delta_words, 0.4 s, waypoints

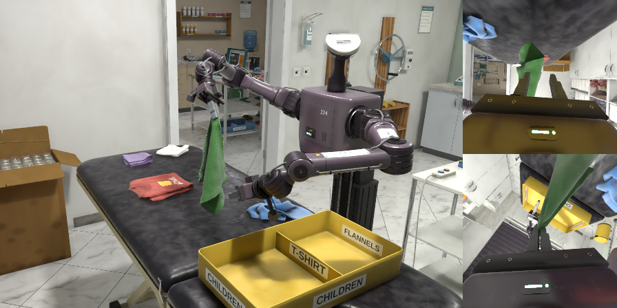R -50 333 1448, 25 65 -72, 55 52 66, 3. L 30 540 1241, -52 47 71, -82 -5 -57, 40. Base. Camera 1576, 0 31 95, 100 -2 0

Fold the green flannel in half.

R left 2 near 2 cw 4 close 3 L left 1 down 2 away 8 tipaway 1 ccw 2
